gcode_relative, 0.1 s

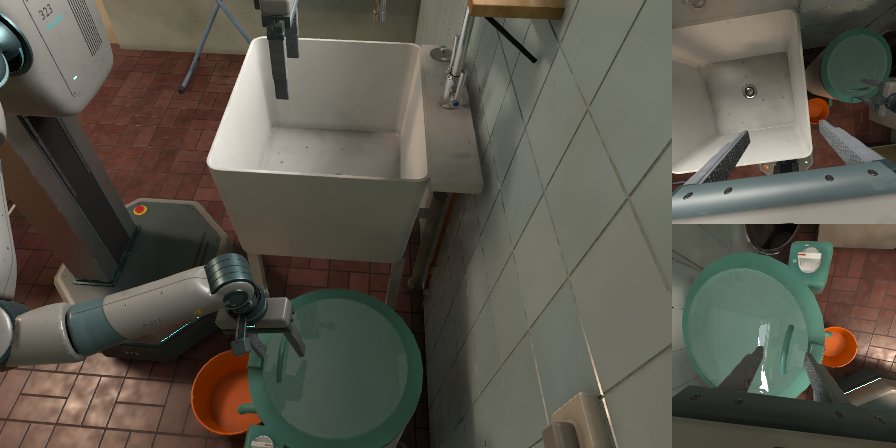R 589 -469 671, 22 0 -97, -97 0 -22, 75. L 576 -76 1053, 0 0 -100, 0 -100 0, 128. Camera 727 -837 1539, -5 63 -78, 100 8 0

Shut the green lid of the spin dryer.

T1 G91 G1 X-5.3 Y-0.3 Z18.5
T2 G91 G1 X-0.3 Y-0.1 Z0.2
